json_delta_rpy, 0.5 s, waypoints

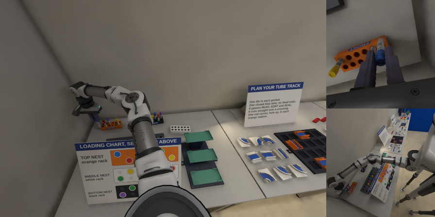R 698 477 925, -3 1 -100, -13 99 1, 15. Base. Camera 253 8 1465, 74 7 -67, 9 -100 0

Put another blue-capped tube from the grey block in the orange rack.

{"arm": {"position": {"x": 43.7, "y": 5.4, "z": -8.5}, "rotation": {"roll": 0.3, "pitch": -0.7, "yaw": 8.5}, "grip": 0.10}, "base": {"forward": 0.6, "left": 0.5, "turn_left": 0.0}}
